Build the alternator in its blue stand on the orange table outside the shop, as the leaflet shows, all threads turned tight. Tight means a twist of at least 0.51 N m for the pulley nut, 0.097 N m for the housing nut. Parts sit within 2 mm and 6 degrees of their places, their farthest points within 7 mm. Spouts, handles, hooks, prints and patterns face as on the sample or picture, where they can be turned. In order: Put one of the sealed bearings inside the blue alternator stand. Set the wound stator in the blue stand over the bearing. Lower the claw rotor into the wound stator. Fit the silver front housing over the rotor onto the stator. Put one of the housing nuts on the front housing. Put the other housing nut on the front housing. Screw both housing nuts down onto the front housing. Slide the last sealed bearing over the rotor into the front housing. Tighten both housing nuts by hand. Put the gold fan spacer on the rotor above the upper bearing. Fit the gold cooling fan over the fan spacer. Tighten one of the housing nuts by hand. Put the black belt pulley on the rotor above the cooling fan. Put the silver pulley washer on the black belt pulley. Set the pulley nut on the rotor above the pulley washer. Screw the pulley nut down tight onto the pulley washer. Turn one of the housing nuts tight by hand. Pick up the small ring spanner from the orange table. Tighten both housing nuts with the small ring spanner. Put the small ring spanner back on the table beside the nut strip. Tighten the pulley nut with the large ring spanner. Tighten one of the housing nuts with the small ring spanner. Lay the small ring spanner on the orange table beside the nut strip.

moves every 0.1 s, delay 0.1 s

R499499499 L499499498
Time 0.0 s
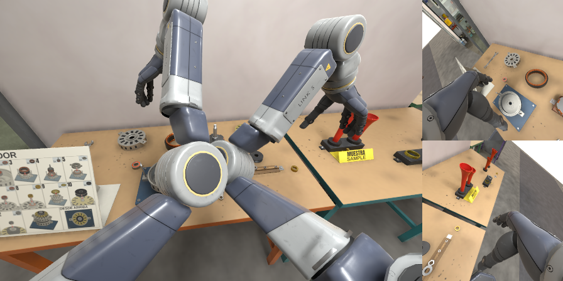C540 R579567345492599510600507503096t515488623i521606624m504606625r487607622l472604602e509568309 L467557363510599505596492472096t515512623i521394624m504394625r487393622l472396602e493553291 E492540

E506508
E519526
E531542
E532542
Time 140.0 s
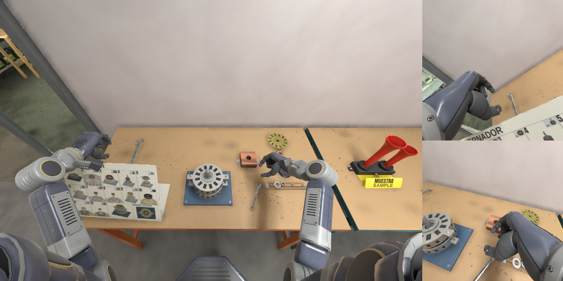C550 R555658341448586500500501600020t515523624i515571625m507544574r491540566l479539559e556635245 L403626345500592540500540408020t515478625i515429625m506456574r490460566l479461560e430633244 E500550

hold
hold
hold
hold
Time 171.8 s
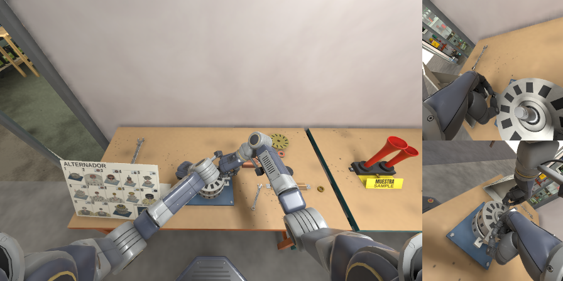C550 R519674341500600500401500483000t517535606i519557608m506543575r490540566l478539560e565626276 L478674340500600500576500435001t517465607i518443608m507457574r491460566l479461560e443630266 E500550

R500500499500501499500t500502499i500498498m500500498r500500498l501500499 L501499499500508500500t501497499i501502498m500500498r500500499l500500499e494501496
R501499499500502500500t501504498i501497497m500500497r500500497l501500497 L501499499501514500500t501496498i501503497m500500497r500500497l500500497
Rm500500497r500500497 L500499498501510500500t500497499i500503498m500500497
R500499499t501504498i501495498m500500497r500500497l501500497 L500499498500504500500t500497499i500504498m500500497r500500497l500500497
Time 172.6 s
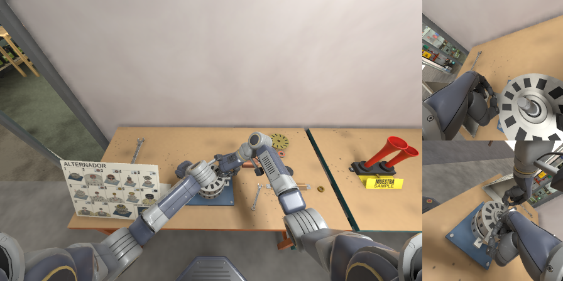C550 R519673341500600500401500485000t518535606i519556608m506544569r490540561l479539555e565626275 L478673340500600500566500425000t518465606i519444608m507456569r490460561l479461555e441631263 E500550

R501501499500536500500m500500497r500501497l500501498 L500502499499540500500t500495498i501506497m500500497r500499497l501499498
R501501498500542500500 L500502499499546500500i501507497m500500497l500499498
R501501498500541500500m500500497l500501498 L501502499500545500500
R501501498500540500500 L501502498500544500500m500499498r500499498l500499499e502502478
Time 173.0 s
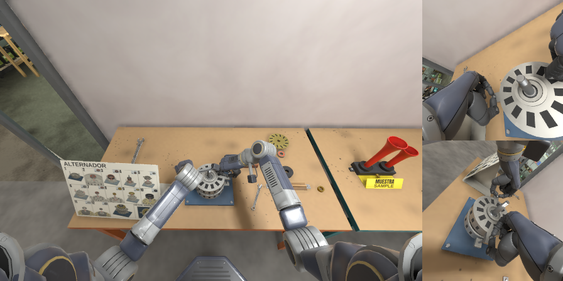C550 R519673341500600500404500528000t518535606i519556608m506544565r490540558l479540553e563631263 L478673341500600499525499403000t518465606i519444608m507456565r490459558l479459552e440634250 E500550

R501501498500541500500m500501498r500501499l500501499 L501502498501545500500l500499499
R501501498500541500500 L501502498501545500500
R501501497500541500500 L501502498500546500500r499498499
R500502497500542499500r499501499 L501503498499547500500e466490531
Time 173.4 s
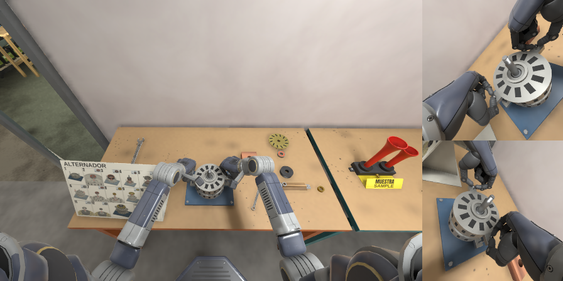C550 R519673341500600500436500577000t518535606i519556608m506545563r490541557l478541551e558634249 L478673341500600501461501408000t517465606i519444608m507455563r490458556l478458551e439634246 E500550

R500501498500536500500 L501502498500540500500
R499501498501520500500 L500502497500522500500
hold
hold
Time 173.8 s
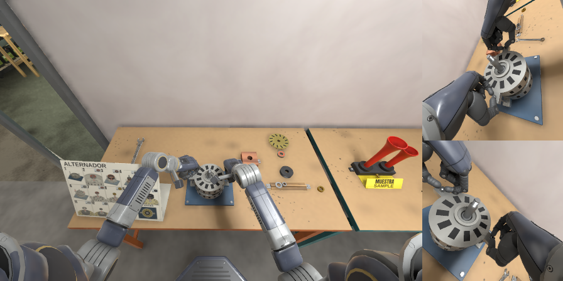C550 R520673341500600501479499598001t517534606i519556608m506545563r490542556l478541551e556635244 L479673342500600501420501441000t517465606i519444608m507455563r490457556l478458551e428630257 E500550

L500499499500500500500
hold
hold
hold
